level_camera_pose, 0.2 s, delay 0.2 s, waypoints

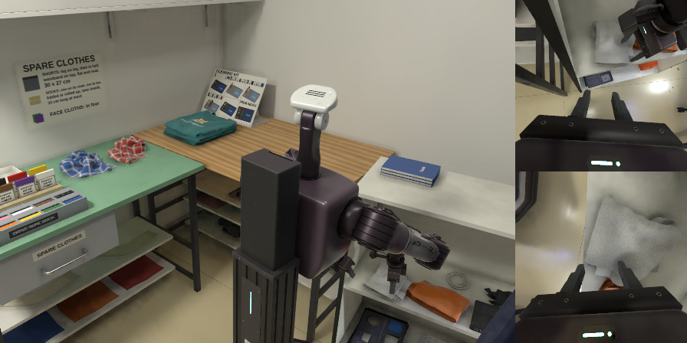R 581 1177 1390, 11 99 11, 31 -14 94, 62. L 377 1088 1356, 50 82 28, 62 -11 -78, 39. Base. Camera 1661, 1 43 90, 100 -2 0
R645794598511599511531486594062 L594772589550582528562489422039 B500500500

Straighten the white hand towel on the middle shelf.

R645795598507599509550488586062 L594772589549582528563489423039 B501500500
